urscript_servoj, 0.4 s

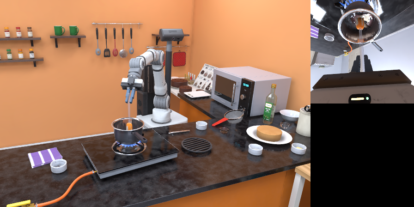R joints 50 19 75 6 42 -9, 519 -518 315, 51 -49 -71, 69 72 0, 11. Torso joints 381. Base. Camera 1650 -1088 740, -79 51 -33, 54 84 2
servoj([0.8694, 0.3266, 1.3037, 0.1112, 0.7342, -0.1570])
rq_move(230)
set_torso([0.381])
set_base([0.000, 0.000, 0.0000])

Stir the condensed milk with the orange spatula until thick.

servoj([0.8882, 0.2623, 1.3899, 0.1261, 0.7260, -0.1862])
rq_move(255)
